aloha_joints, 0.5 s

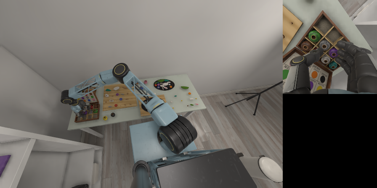R joints -21 87 72 79 -84 73 -31, 485 666 94, 0 1 -100, -64 77 1, 45, tips 0 -33 176, 30 30 178, 0 35 179, -30 30 178. Torso joints 709. Base. Head -12 57. Camera 8 190 987, 53 -11 -84, -20 -98 0
[-0.370, 1.523, 1.262, 1.380, -1.464, 1.268, -0.534, 0.29, 0.000, -0.033, 0.176, 0.030, 0.030, 0.178, 0.000, 0.035, 0.179, -0.030, 0.030, 0.178, 0.709, 0.000, 0.000, 0.000, -0.204, 0.998]

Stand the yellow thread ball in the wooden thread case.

[-0.180, 1.456, 1.237, 1.774, -1.519, 1.215, -0.336, 0.29, 0.000, -0.034, 0.176, 0.030, 0.032, 0.178, 0.000, 0.033, 0.178, -0.030, 0.032, 0.178, 0.709, 0.000, 0.000, 0.000, -0.204, 0.998]
